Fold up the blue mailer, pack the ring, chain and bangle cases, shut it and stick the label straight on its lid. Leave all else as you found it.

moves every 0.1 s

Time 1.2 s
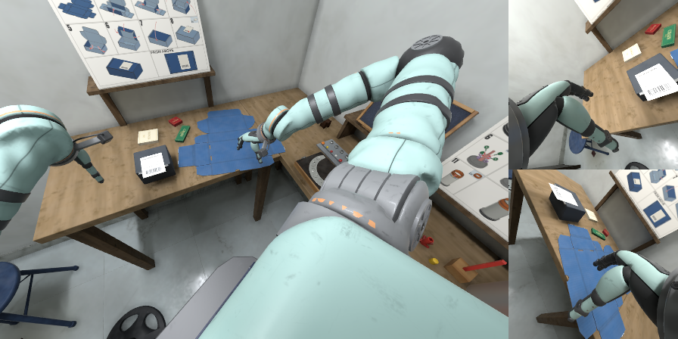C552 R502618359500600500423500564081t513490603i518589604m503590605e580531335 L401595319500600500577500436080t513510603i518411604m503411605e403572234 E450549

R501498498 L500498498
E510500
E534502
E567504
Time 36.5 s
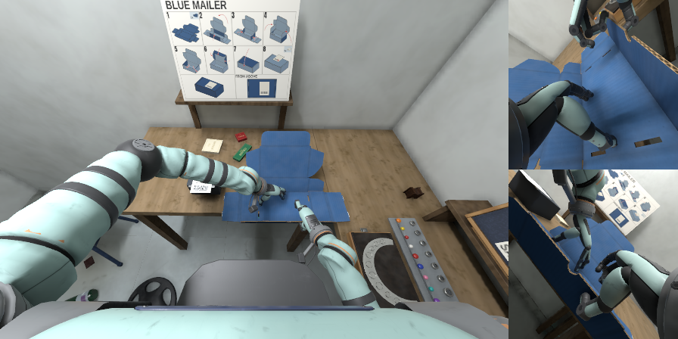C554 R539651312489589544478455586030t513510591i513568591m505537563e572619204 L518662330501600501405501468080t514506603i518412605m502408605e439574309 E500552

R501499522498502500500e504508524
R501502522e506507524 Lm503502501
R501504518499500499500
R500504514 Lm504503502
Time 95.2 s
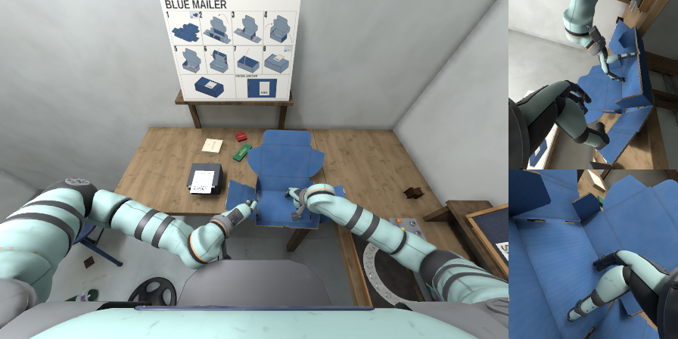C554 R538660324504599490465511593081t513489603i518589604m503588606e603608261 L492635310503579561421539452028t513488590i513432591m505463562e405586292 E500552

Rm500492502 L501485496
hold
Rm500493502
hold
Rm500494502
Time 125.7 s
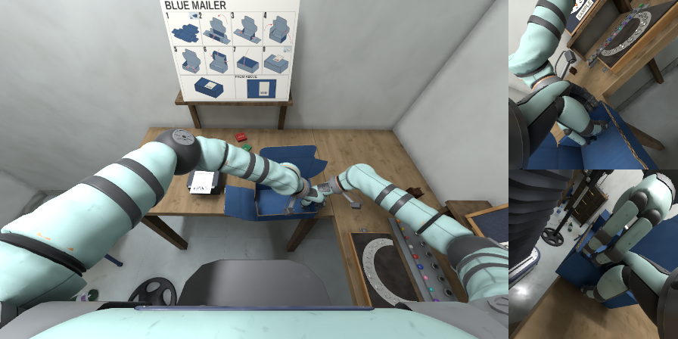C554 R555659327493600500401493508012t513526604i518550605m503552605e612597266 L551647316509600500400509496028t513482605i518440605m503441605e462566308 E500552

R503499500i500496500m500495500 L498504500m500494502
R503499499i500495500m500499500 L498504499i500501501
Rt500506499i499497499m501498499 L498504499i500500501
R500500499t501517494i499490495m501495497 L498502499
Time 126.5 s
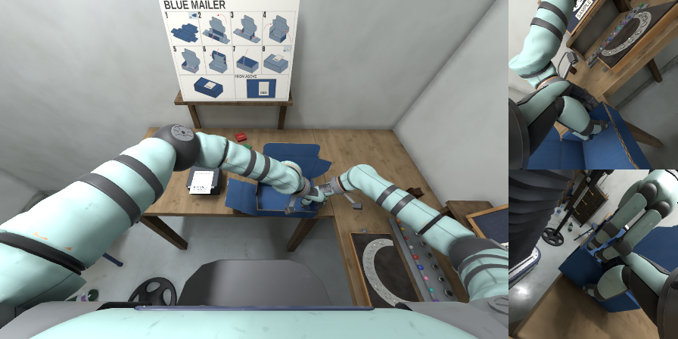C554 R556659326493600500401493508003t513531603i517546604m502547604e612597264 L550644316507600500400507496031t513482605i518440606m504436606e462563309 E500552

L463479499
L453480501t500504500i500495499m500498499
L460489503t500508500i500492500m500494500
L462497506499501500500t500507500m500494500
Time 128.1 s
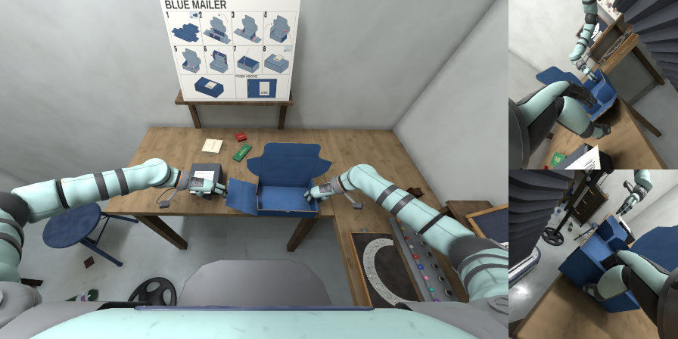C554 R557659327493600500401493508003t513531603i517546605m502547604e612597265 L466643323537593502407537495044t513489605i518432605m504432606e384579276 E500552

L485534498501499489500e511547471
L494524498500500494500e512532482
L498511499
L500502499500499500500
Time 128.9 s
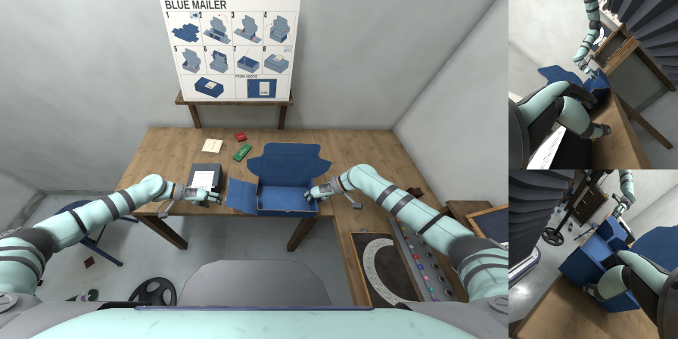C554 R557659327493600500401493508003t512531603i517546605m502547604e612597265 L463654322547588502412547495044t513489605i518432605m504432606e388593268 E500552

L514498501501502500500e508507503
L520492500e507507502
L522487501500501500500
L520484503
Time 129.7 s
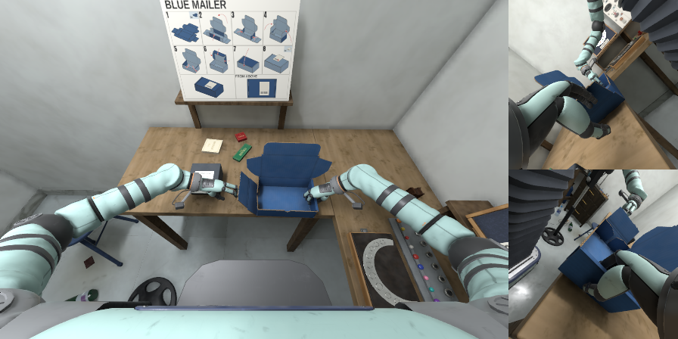C554 R557659327493600500401493508003t512531603i517546605m502547604e612597265 L479645326547588501412547498044t513489605i518432605m504432606e394593276 E500552

L521487510m500500499
L522490510
L523492509
L525493507m500499500e514497515
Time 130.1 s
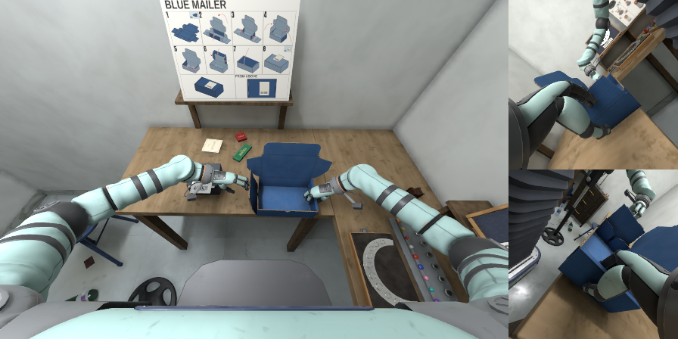C554 R557659327493600500401493508003t512531603i517546605m502547604e612597265 L489640331547588501412547497044t513489605i518432605m504433605e399593282 E500552

L522495504
L517497501m499498501
L513498499
L510500499
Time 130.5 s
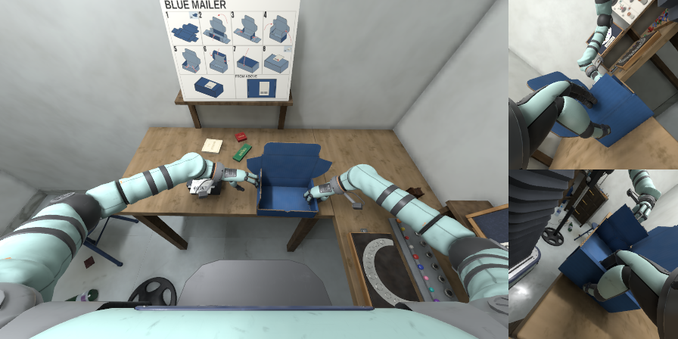C554 R557659327493600500401493508003t512531603i517546605m502547604e612597265 L497639332547588502412547497044t513489605i518432605m503432605e404592286 E500552

L511502499
L514504499m500498500
L516506499m501499500
L516509499i500498500m501500500
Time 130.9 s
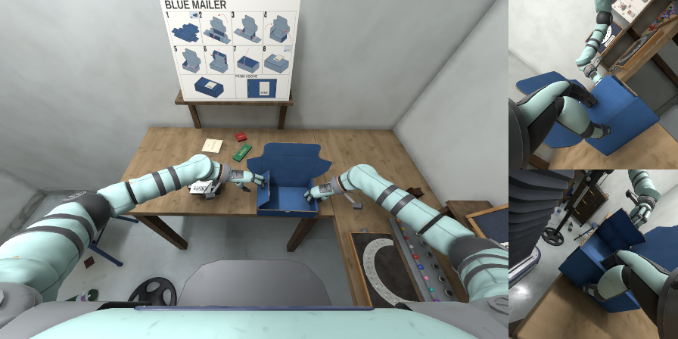C554 R557659327493600500401493508003t512531603i517546605m502547604e612597265 L502641332547588502412547498044t513489605i518434605m503431605e408594288 E500552

L514509499500501500500i500497500m501501500
L509508499i500496500m500501500
L506507500500501502500i500496500
Rt504531483m502489494 L503506501500502504500
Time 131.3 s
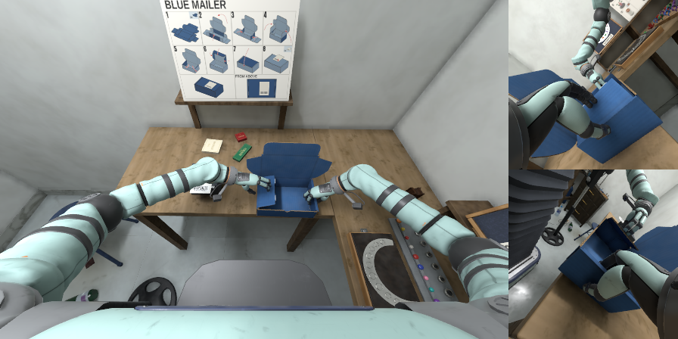C554 R557659327493600500401493508003t512531603i517546605m502547604e612597265 L507645332546589501411546499045t513489605i518431605m504432605e413596289 E500552

L502507501500502508500i500500501
L503508502501502512500i500501500
L503507502501502514500e510477522
L503505501500501516500
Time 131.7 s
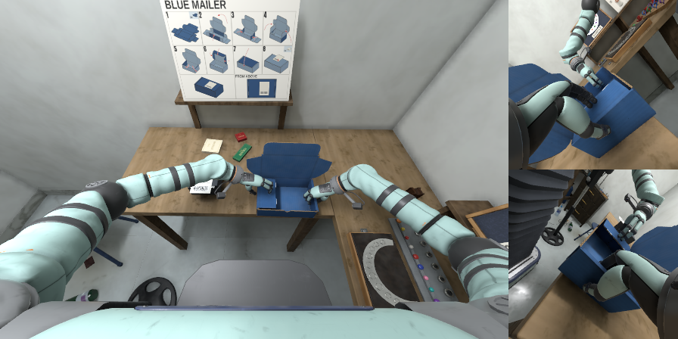C554 R557659327493600500401493508003t512531603i517546605m503547604e612597265 L508649332532595500405532502045t513489605i518432605m504432605e417590295 E500552

L503504500500500517500
L503504499500500516500
L503505499500500515500
L502508500500500513500
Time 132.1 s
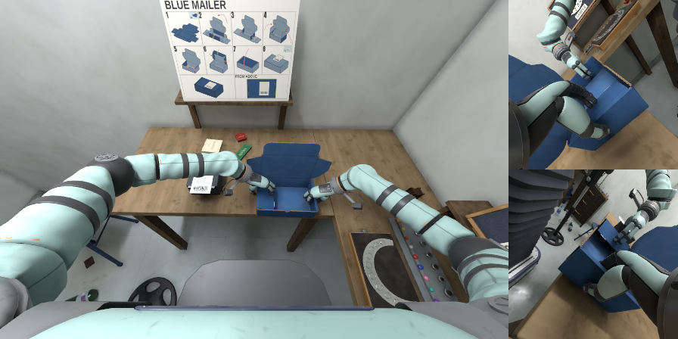C554 R556659327493600500401493508003t512531603i517546605m503547604e612597265 L508652332509600500400509502045t513489605i518432605m503432605e423579304 E500552

L501509500500500509500
L500507500500500505500
L499506499t500499500i500501500
L497505500t500492500i500505500m500502500
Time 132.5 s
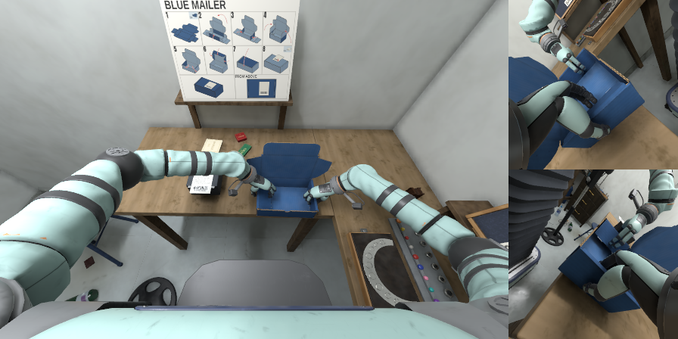C554 R556659327493600500401493508003t512531603i517546605m503547604e612597265 L508655332500600500400500502045t513489605i518432605m503432605e428578306 E500552

L496504500501500501500
L496503500501500503500t500493499i500505500m500503500
L496502499500500504500t500495499i500506500m500504500
L496501499500500503500t500496499m500504499
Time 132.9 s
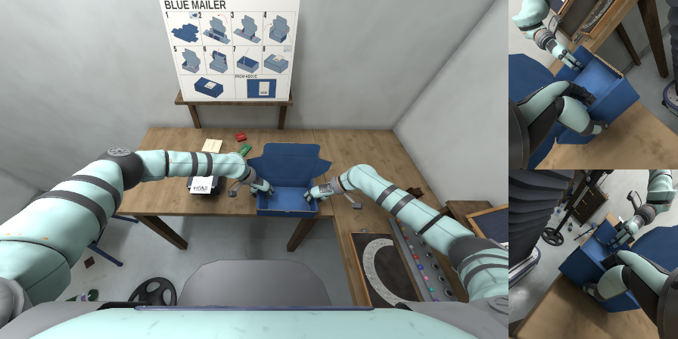C554 R556659327493600500401493508003t512531603i517546605m503547604e612597265 L506657332496600500400496502034t513481604i518435605m504434605e428578306 E500552

L496500500500500502500i500506499m500504499
L496499500500500502500t500497500i500506499m500504500
L496499499500500502500
L496499499t500498500m500503500
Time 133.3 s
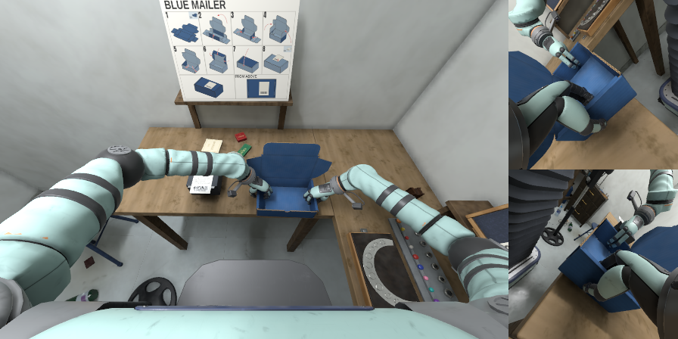C554 R556659327493600500401493508003t512531603i517546605m503547604e612597265 L505658332493600501400493502027t513477604i518438605m503437605e428577306 E500552

L495498499500500498500t500498500i500505500m500504500
L494498500500500494500t500498499i500505499m500504499
L494498500500500491500m500504499
L495497500500500490500t500498500i500506499m500504499
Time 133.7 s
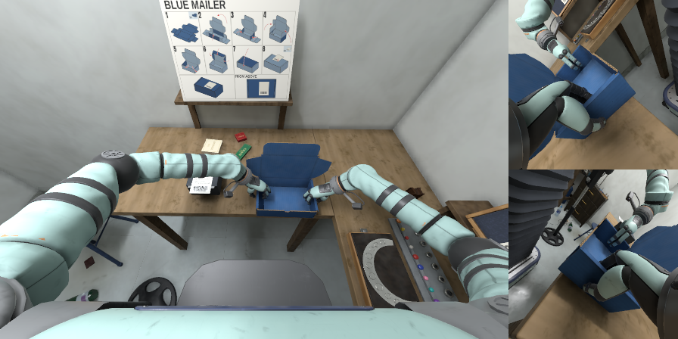C554 R556659327493600500401493508003t512531603i517546605m503547604e612597265 L504657332501600500400501502025t513476603i518438605m503438605e424580304 E500552

L495497500499500489500t500497500i500507499m500505499
L496498500499500488500t500497500i499508499
L496499500500500489500t500496499i499508499m500505499
L496498500500500491500t500495499i499509499m500505499
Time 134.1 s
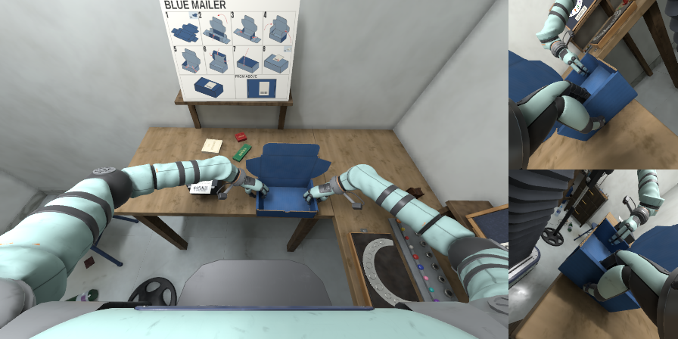C554 R556659327493600500401493508003t512531603i517546605m503547604e612597265 L504657332517599499401517503020t513473603i518440605m503440605e419587298 E500552

Lt500495499i500510498m500506499
L499499500501499501500t501494498i500511497m500507498
L500499500501499507500t501494498i500512497m500508498e505485512
L500498500500500511500t501492498i499512497
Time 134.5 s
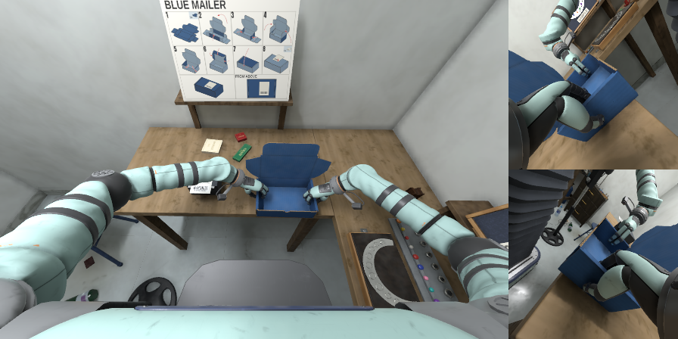C554 R556659327493600500401493508003t512531603i517546605m503548604e612597265 L504657332516599500401516502016t513471603i518442605m503441605e419586299 E500552

L499498500500500510500t501491497i499512497
L498499500t501489496i499512497
Ri499477486 L497499501500500502500t501488496i500513497m500507498
Lt501487495i500514496
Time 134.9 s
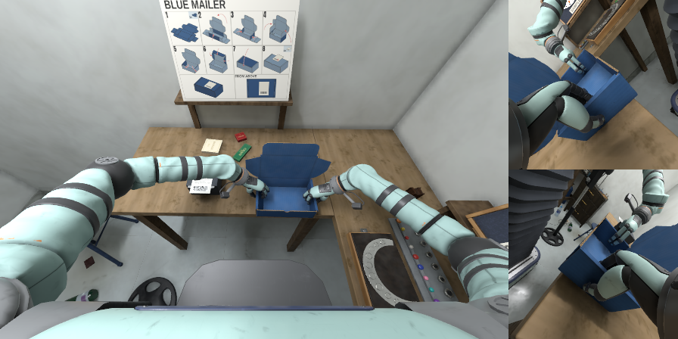C554 R556659327493600500401493508003t512531603i517546605m503548604e612597265 L504656332507600500400507502016t513471603i518442605m503441605e421581302 E500552

Lt501486495m501508498
L498500500500500502500t501486494i499515495
L499500500500500506500t501485494m500509497
L499501500501500509500t501490496i499512497m500507498
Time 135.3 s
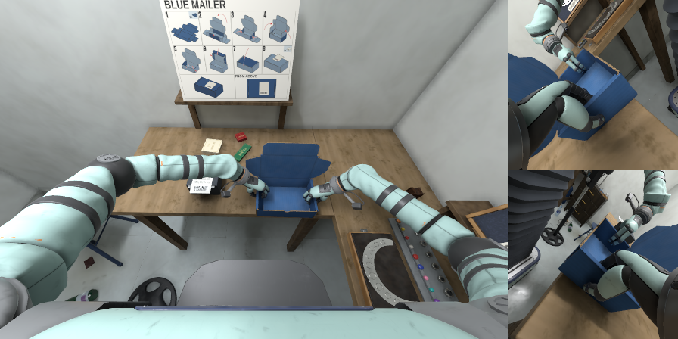C554 R556659327493600500401493508003t512531603i517546604m503548604e612597265 L504656332504600500400504502016t513471603i518442605m504442605e423580304 E500552

L499501500501500510500t501493498i499509498m500505499
L498501500500500508500t502483493i499514496m500508498
L497501500500500503500t502478490i499517494m500509497
L496502500500500498500t502477489
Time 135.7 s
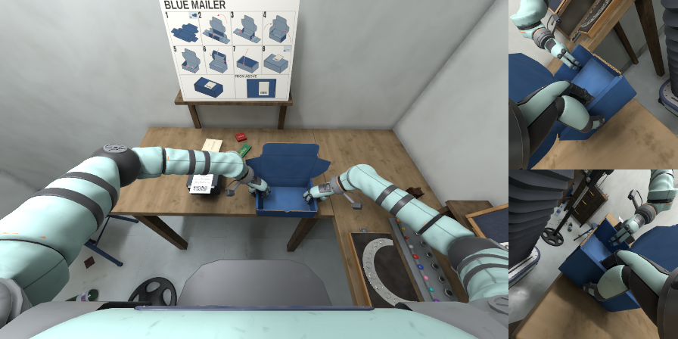C554 R556659327493600500401493508003t512532603i517547605m503548604e611597265 L504656332495600501400495503016t513471603i517443605m503442605e426576306 E500552

L495501500500500493500t503477489i500518494m501510497
L495500500499499490500t503476488
L495500500499499489500t503476488i500519494m501511497
L496499500500500489500t503476488i499520493m500511496
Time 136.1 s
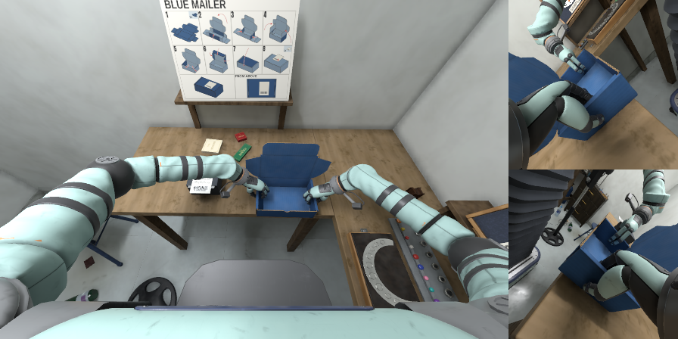C554 R556659327493600500401493508003t512531603i517546604m503548604e612597265 L504656332509600500400509502014t513469602i518443605m504442605e421582302 E500552

L496499500500500489500t503476488i499522492m500512496
L497499500500500493500
L498499500500500499500t503476487i499523491m500513495
L500499500500500505500t503474486i498524491m500514495
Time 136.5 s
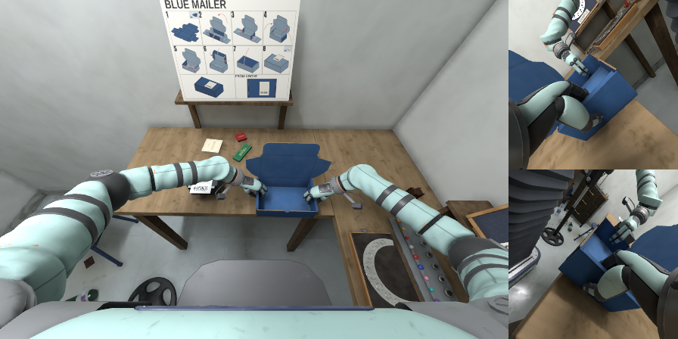C554 R556659327493600500401493508003t512531603i517546604m503548604e612597265 L503656332518598500402518502008t514466601i518446605m504445605e419587298 E500552

L502499499501500510500t503474485i498523490e510480515
L503498499501500509500
L502498499500500505500t503473484i496519491m500510496
hold
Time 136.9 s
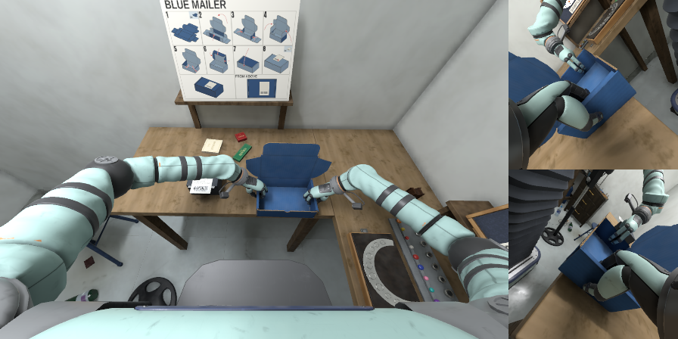C554 R556659327493600500401493508003t512531603i517546604m503548604e612597265 L503657332507600500400507502003t514466602i518450604m503449604e422581302 E500552

L500499500
hold
hold
hold
hold
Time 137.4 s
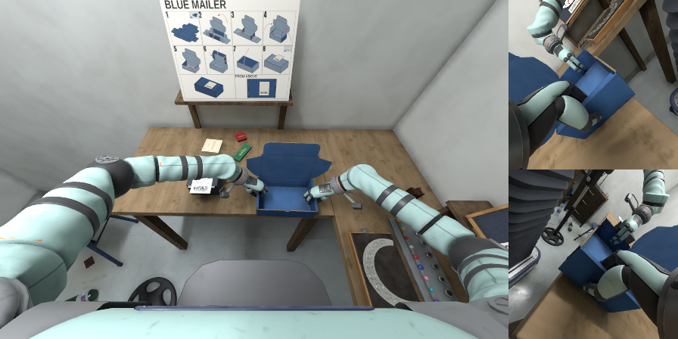C554 R556659327493600500401493508003t512531603i517546604m503548604e612597265 L503657332507600500400507503003t511466602i513450604m502449604e422581303 E500552

L501499501
hold
hold
hold
R497502503 L497499503
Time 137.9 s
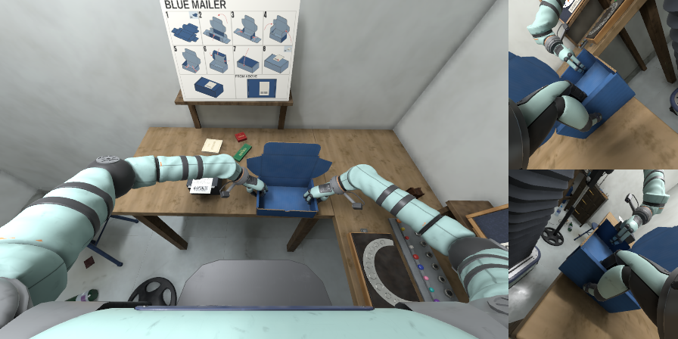C554 R557659327493600500401493508003t512531603i517546604m503548604e612597265 L504657333507600500400507503003t511466602i514450604m502449604e422581303 E500552

R493502508500499500500 L493499507500499500500
R489502513 L490499511
R487501515500499499500 L488498514500499500500
R486501516 L487499514500498500500
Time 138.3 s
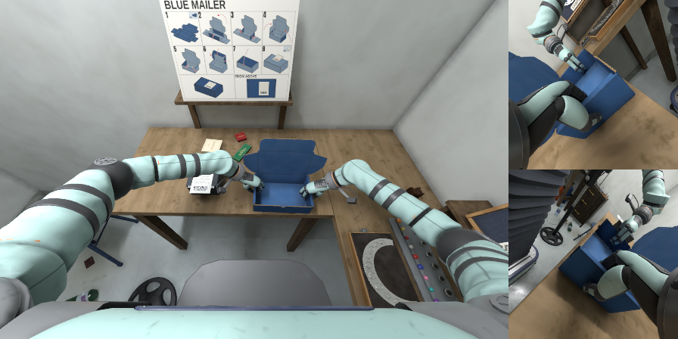C554 R553659332493600500400493507003t512531603i517546604m503547604e608598270 L500657337507600500400507502003t511466602i514450604m502449604e421582302 E500552

R486501516500499500500 L487499514
R487500516 L487499514
R487500516500499500500 L488498513501499500500
R489500513 L489498511
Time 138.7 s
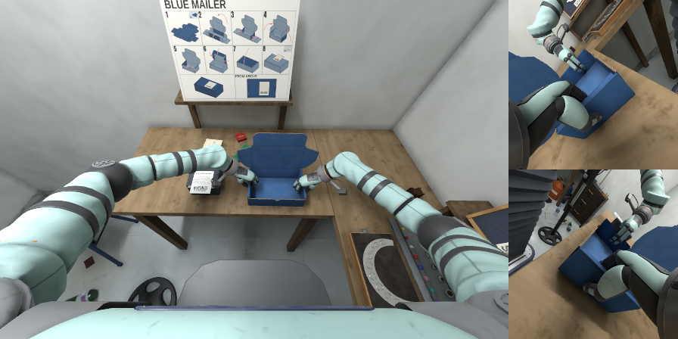C554 R547659339493600500400493505003t512531603i517546604m503547604e601598277 L494657343507600500400507500003t511466602i514450604m502449604e420583301 E500552

R491500510501499500500t503524489i500483491m501492496 L492499509500499500500
R494500505t501509497i500494498m500497499 L495501504
Rt500499500i500501500m500501500 L498501501i503518492m501510495
L500501499
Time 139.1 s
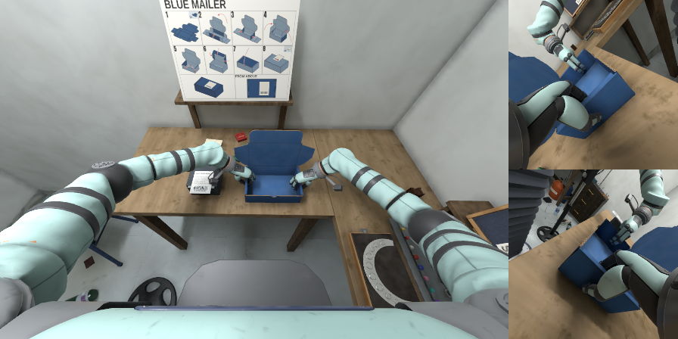C554 R545659342493600500400493504005t512529604i517547605m503548604e599598279 L492657346507600500400507499003t511465602i514450604m502449604e421584301 E500552

R499498499t500499500i500502500m500502500
R499486499t500499500i500502500m500503500
R500473499t500495500i500506500m500506500
R500467499t501490500i501511501m500510501
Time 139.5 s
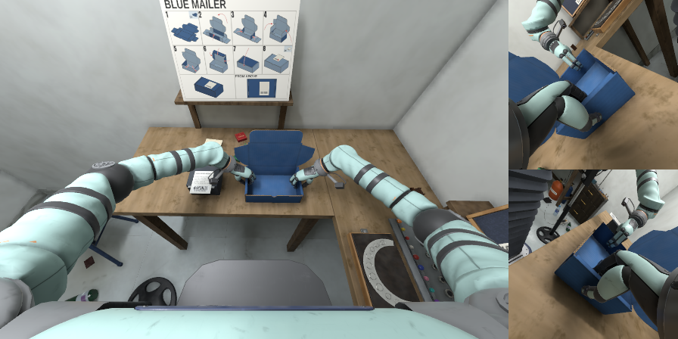C554 R545654342493600500400493504012t512526604i517550605m503551604e601596279 L492657346507600500400507499003t511466602i514450604m502449604e421584300 E500552

R498469499
R491477496m500506501
R482485493t500498500i500503500
R472486489499501500500
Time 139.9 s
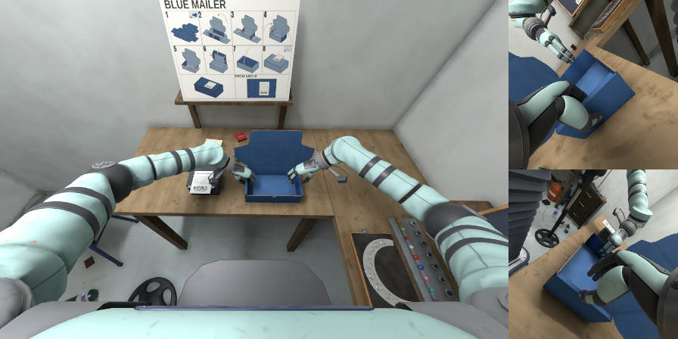C554 R541644340493600501400493504029t513518604i518560606m503560605e604592280 L492657346507600500400507499003t511466602i514450604m502449604e421584301 E500552

R464483485t500500501i500501500
R460483485500501500500
R458486487
R456494491
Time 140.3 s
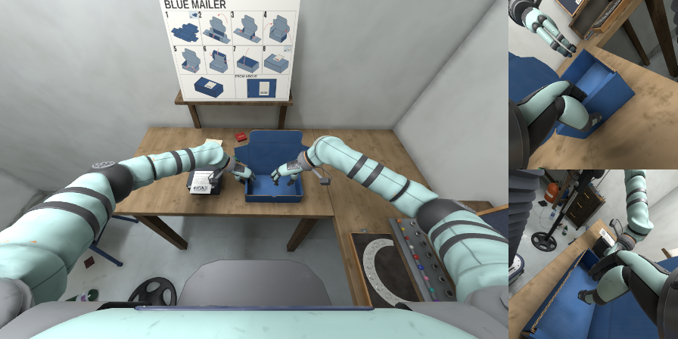C554 R524637335494600500400494506030t513518605i517561605m503560605e601592284 L492657346507600500400507499003t511466602i514450604m502449604e421584301 E500552

R455501496500500501500
R456506500 Lt505473484m502511494
R458509501
R466510502
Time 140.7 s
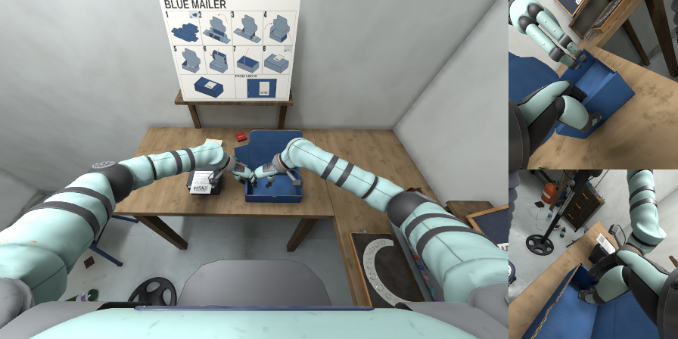C554 R505640334494600500400494506030t513518605i517561605m503560605e587596290 L492657346507600500400507499003t511466602i514450604m503449604e421584301 E500552

R477510502
R489506500
hold
hold
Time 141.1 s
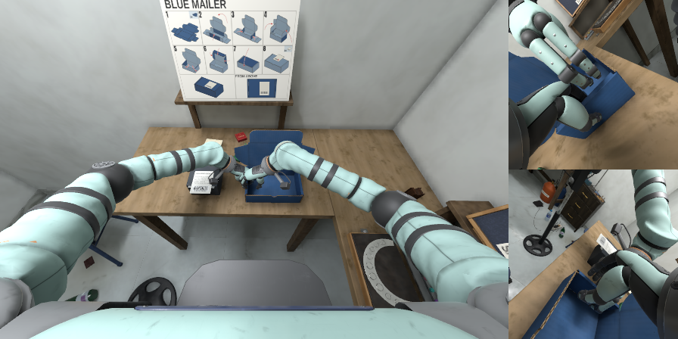C554 R498643334493600500400493506030t513518605i517561605m503560605e582597291 L492657346507600500400507499003t511466602i514450604m504449604e421584300 E500552

hold
hold
hold
R501498500
hold
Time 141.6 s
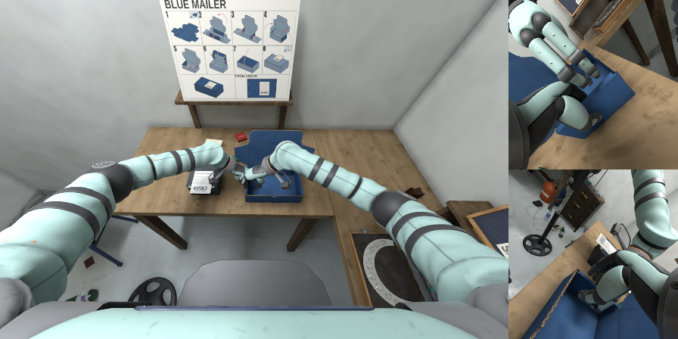C554 R499643335493600500400493506030t513518605i517561605m503560605e582597291 L492657346507600500400507499003t511466602i514450604m504449604e421584300 E500552

hold
hold
R501504500 Lt504478489i503514495m500510495
R502508500 Lt504482491i503512496m500509495
R501508500 Lt503485493i503510497m500507496
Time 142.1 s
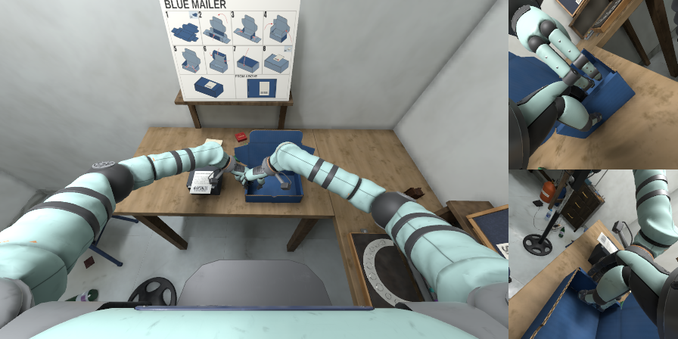C554 R499645335493600500400493506030t513518605i517561605m503560605e582598290 L492657346507600500400507499003t512466602i517450604m503449604e421584300 E500552

R500506499 L500502498t502487495i501507498m500506497
R501505499 Lt502488495i500506498
R501507499 L500502498t501489496i499505499m500505498
R501507499 L500502498t502490496
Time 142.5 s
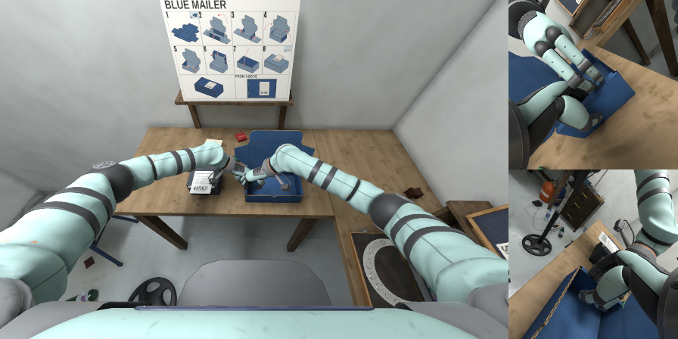C554 R499646335492600500401492506030t513518605i517560605m503560605e581599290 L492657347507600500400507499004t512466602i518449605m503449604e421584301 E500552

Rm500501500
hold
Rm501502500 Lt502491497
Ri501501501
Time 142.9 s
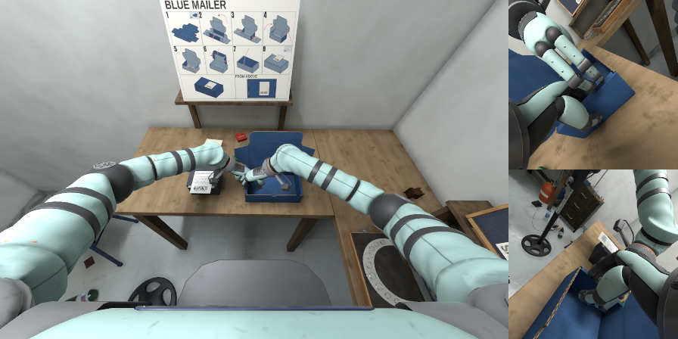C554 R499646336492600500401492506030t513518605i517560605m504560605e581599290 L492657347507600500400507499004t512466602i518449605m503448604e421584301 E500552

R501507499i501502501 Li500505498m500505498
R501508499m500502501 Lt502493498i500504499m500504499
R501509498 L502502498t501498499i500501499m500501499
R501510498 L504502498t500501500i500499500m500499500
